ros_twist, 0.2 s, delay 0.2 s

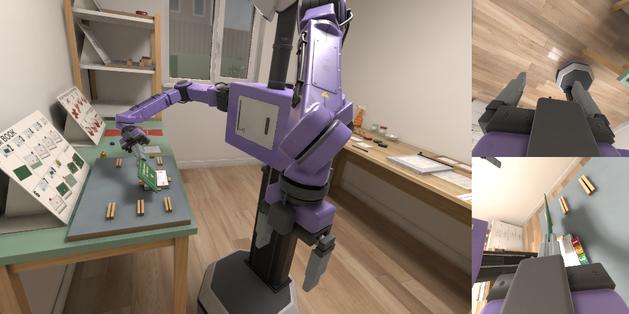R 429 -286 899, 0 88 -47, 72 -32 -62, 2. L 426 418 996, 0 0 -100, 0 -100 0, 94. Base. Camera 704 587 1294, -60 -70 -38, -78 62 10

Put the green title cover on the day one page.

right_twist: {linear: {x: -0.029, y: -0.059, z: -0.036}, angular: {x: 0.14, y: 0.67, z: -0.07}}
right_gripper: {position: 0.000}
left_twist: {linear: {x: 0.000, y: 0.000, z: 0.000}, angular: {x: 0.00, y: 0.00, z: 0.00}}
left_gripper: {position: 0.094}
cmd_vel: {linear: {x: 0.000, y: 0.000}, angular: {z: 0.00}}
